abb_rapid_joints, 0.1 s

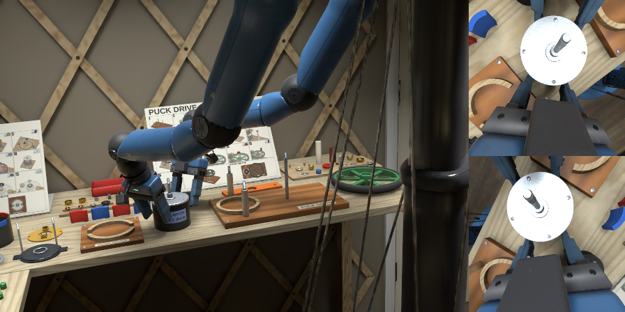R joints -9 24 57 23 -79 -85, 562 -53 51, 0 38 -92, 100 0 0, 58. L joints -8 23 58 23 -79 -86, 562 64 51, 0 -38 -92, -100 -1 0, 57. Torso joints 834. Base. Camera -305 978 531, 54 -80 -26, -84 -54 -7
T_ROB_R: MoveAbsJ [-9.2,24.1,57.3,22.5,-78.9,-84.8], vmax, fine, tool0;
T_ROB_R: g_MoveTo 57.8;
T_ROB_L: MoveAbsJ [-7.8,23.3,58.5,22.6,-79.3,-85.5], vmax, fine, tool0;
T_ROB_L: g_MoveTo 56.8;
Set_torso [833.5];
Set_base [0.0,0.0,0.0];

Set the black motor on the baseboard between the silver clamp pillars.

T_ROB_R: MoveAbsJ [-10.3,23.4,59.8,25.3,-79.6,-83.9], vmax, fine, tool0;
T_ROB_R: g_MoveTo 56.4;
T_ROB_L: MoveAbsJ [-8.8,22.6,61.0,25.2,-80.2,-84.7], vmax, fine, tool0;
T_ROB_L: g_MoveTo 56.0;
Set_base [0.1,0.1,0.0];
